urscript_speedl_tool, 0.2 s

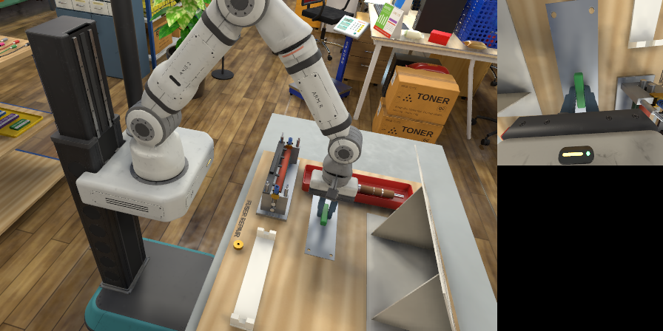R 252 647 618, 1 100 0, -97 1 25, 16. Base. Camera 733, 5 63 78, 100 -7 0

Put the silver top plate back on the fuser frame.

speedl(in_tool([-0.091, 0.087, -0.180, 0.00, 0.00, -0.02]), a=5)
rq_move(255)
set_base([0.000, 0.000, 0.00])
